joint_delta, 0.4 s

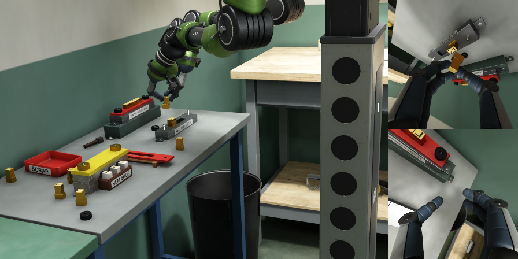R joints 16 1 86 25 -88 25, 543 -297 110, 56 -9 -82, 50 -75 43, 37, tips 0 -28 145, 12 27 147, -12 26 146. L joints -40 -4 93 -31 -60 -76, 454 -72 132, 23 -50 -83, 75 64 -18, 5, tips 0 13 145, 12 -13 147, -12 -4 146. Torso joints 833. Base. Camera -311 1343 519, 41 -86 -30, -91 -41 -6

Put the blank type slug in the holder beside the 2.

R500499501500500500501t500499500i500500500m500500500 L487583309549713349495t500493497i500508497m500502499 B500500500
